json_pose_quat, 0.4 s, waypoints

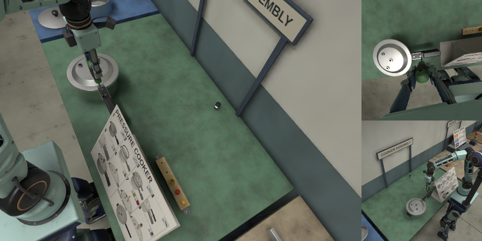R 309 308 1164, 0 0 -100, 12 -99 0, 30. Base. Camera 246 -271 1767, 32 39 -86, 86 -49 10
{"arm": {"position": [0.309, 0.308, 1.164], "rotation": [0.001, 0.998, 0.060, -0.002], "gripper": 0.030}, "base": [0.000, 0.000, 0.000]}

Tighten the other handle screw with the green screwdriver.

{"arm": {"position": [0.307, 0.306, 1.163], "rotation": [0.000, 0.946, -0.323, -0.002], "gripper": 0.021}}
